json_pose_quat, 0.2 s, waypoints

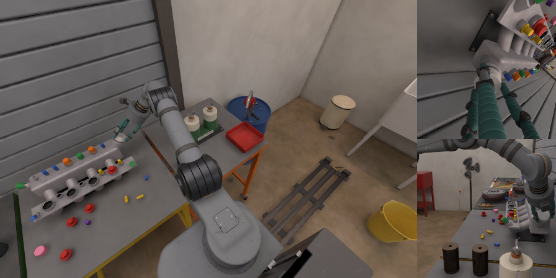R 772 87 1008, 24 65 -72, -94 35 0, 54. Base. Camera -4 117 1711, 52 -40 -76, -61 -79 0
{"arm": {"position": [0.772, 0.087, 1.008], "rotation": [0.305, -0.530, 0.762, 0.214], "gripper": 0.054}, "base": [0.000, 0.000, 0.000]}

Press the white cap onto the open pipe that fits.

{"arm": {"position": [0.774, 0.089, 1.006], "rotation": [0.299, -0.531, 0.763, 0.213], "gripper": 0.045}, "base": [0.000, 0.001, 0.001]}
